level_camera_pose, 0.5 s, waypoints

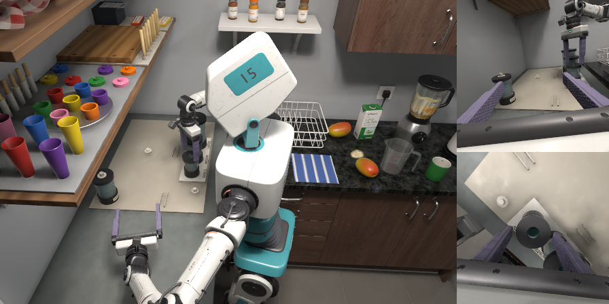R -161 957 1144, 0 100 0, -60 0 80, 87. L -313 917 770, -19 0 98, 98 0 19, 128. Base. Camera 1105, 1 64 77, 100 -1 0
R460739536500600500440500580087 L422729443481500598598500519128 B500500500

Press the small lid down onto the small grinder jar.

R460740536499600500440500580040
